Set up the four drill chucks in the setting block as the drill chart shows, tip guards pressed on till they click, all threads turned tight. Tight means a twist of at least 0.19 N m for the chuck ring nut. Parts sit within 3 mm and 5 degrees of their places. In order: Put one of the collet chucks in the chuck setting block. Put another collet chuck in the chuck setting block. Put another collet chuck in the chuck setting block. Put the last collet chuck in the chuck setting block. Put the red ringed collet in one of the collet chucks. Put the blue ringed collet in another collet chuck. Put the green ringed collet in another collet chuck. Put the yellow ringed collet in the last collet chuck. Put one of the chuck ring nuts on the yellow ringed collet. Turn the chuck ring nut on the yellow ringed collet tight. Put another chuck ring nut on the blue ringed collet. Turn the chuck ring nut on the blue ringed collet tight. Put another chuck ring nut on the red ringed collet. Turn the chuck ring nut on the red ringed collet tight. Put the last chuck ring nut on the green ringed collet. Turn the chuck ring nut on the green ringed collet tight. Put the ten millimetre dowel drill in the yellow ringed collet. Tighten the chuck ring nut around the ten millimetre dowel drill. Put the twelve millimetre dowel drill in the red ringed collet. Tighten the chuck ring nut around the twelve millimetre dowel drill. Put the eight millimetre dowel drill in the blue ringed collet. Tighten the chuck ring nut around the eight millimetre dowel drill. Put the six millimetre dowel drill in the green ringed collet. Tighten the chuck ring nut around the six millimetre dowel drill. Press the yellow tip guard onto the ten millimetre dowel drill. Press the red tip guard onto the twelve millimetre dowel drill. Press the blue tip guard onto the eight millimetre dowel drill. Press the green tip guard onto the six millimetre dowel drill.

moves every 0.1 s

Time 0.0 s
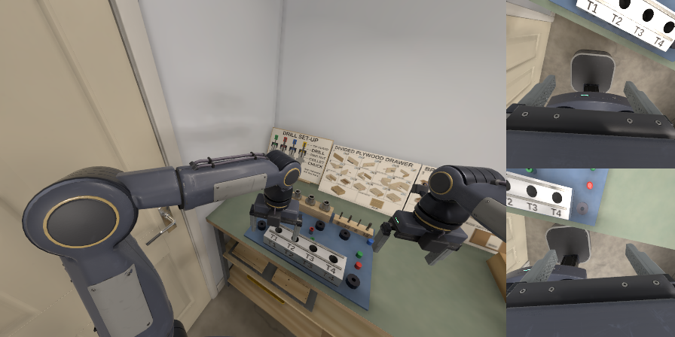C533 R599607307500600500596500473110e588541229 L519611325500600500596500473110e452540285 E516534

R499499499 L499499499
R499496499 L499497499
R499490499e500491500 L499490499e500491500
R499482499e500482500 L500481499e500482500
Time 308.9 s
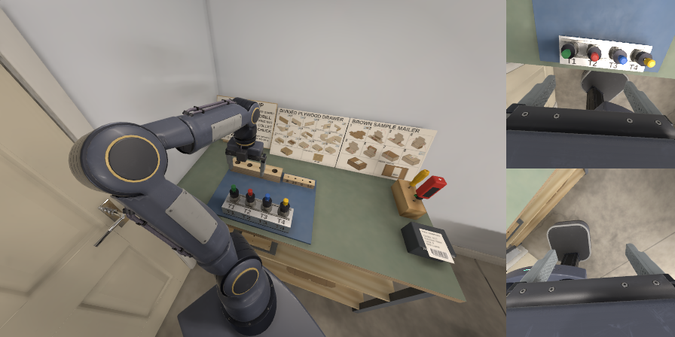C545 R630602233500600500559500420110e574537179 L497612357500600500595500470110e458539291 E554545

hold
hold
hold
hold
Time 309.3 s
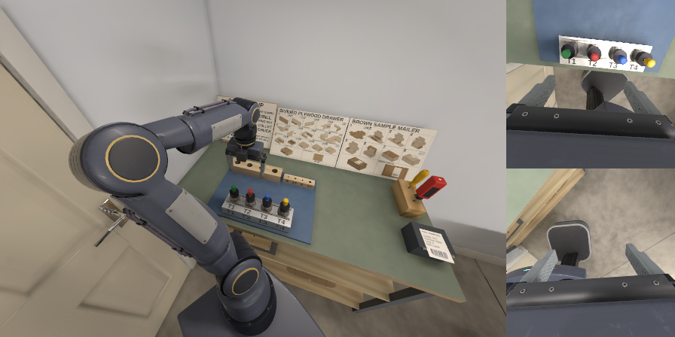C545 R630602233500600500559500420110e574537179 L497612357500600500595500470110e458539291 E554545

done
